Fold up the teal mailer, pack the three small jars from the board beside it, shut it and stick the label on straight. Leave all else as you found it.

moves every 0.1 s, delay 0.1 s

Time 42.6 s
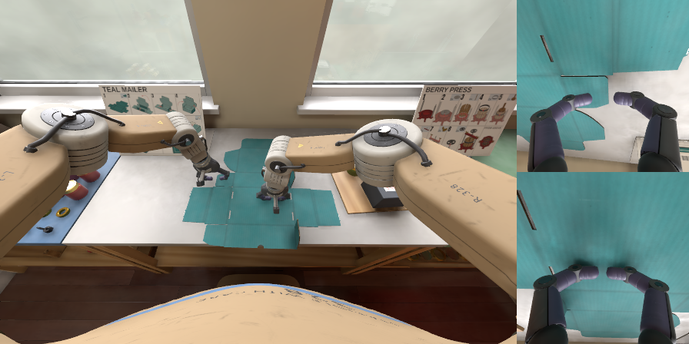C552 R509650331501598519400500503007t500487624i500511625e550552298 L452644352512598517401512505028t500523630i500478631e417547301 E500552

R500507496t500498505i500502504 L501498498
Rt500497505i500504505 L502498499
Rt500496505i500505505
Rt500495505i500506505
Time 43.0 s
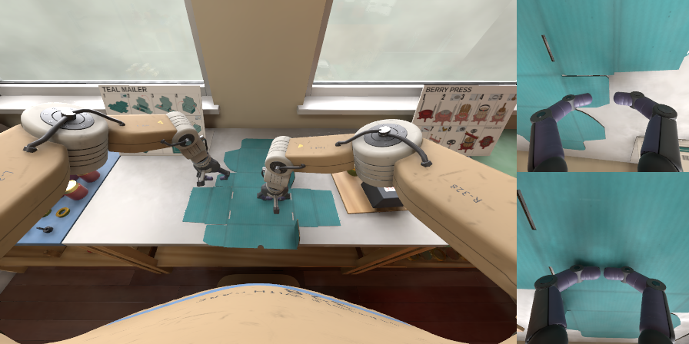C552 R509650331501598519400500503004t500489624i500509624e550552298 L452644352512598517401512505028t500523630i500478631e417546301 E500552

L501499498
Rt500495506i500507506
L501502499
Ri500508506 L503507500
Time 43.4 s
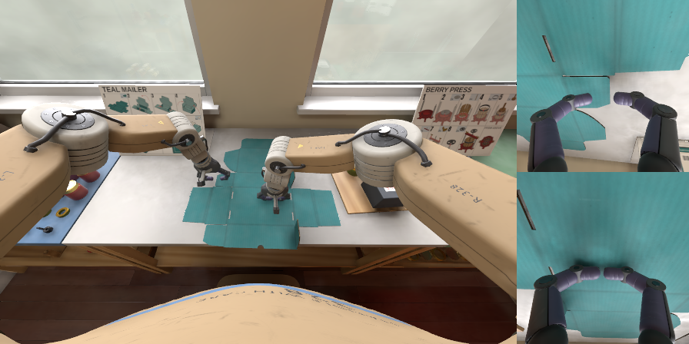C552 R509650331501598519400500503004t500488624i500509624e550552298 L452644352512598517401512505028t500523630i500478631e417547301 E500552

Rt500494506 L504510500
L503507500
L504504499
L507501498
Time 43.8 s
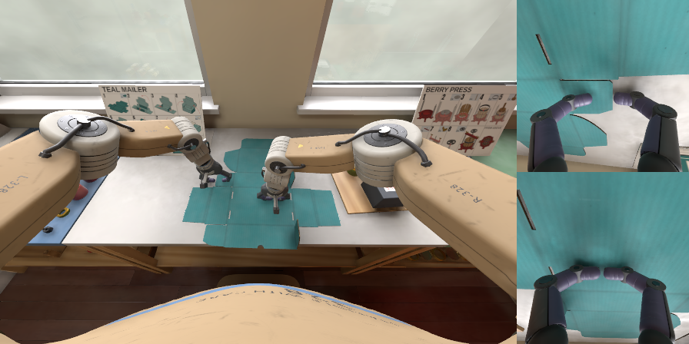C552 R509650331501598519400500503004t500488624i500509624e550552298 L454648352512598517401512505028t500523630i500478631e420550300 E500552

L508499498
L509499498
L508499498500501499500
L507497499500501498500
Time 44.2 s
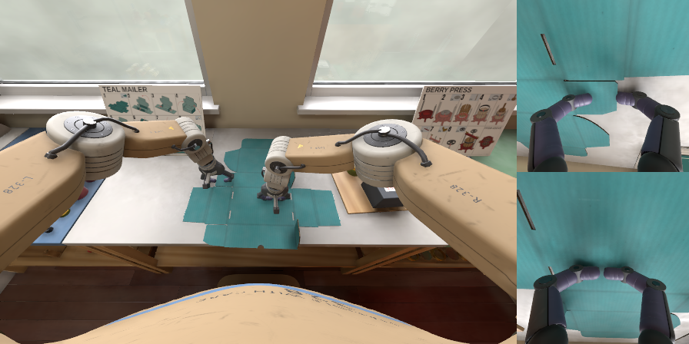C552 R509650331501598519400500503004t500488624i500509624e550552298 L456648352512598517401511505032t500527630i500478631e423550301 E500552

L506493499501501495500t500495500
L505488498501501493500t500493499
L505482498502502491500t500491498
L506477498503503490500t500490497
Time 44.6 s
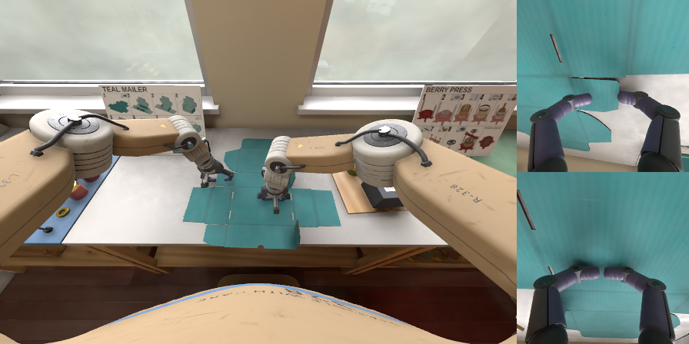C552 R509650331501598519400500503005t500488624i500509624e550552298 L456645352518597518402518506034t500528632i500478631e418549300 E500552

L511475498503502491500t500490496
L516475498503502493500t500490496e489488500
L522478498503502495500t500490496e498488501
L526483497503501497500
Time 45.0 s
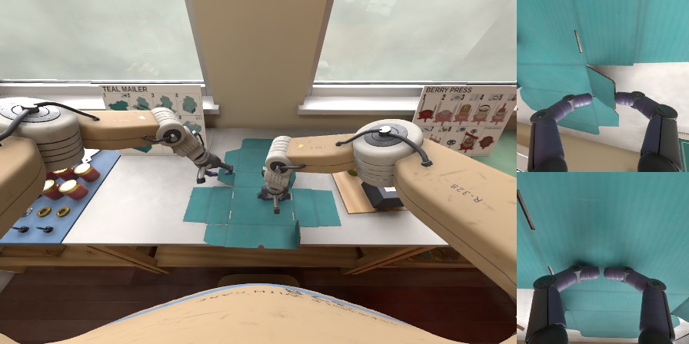C552 R509650331501598519400500503005t500488624i500509624e550552298 L460635352529593522404527510028t500522629i500478631e409543300 E500552

L529493497503500499500
L531504497504500500500t500500501
L534512497504500500500t500504505
L534517496502500501500t500508508
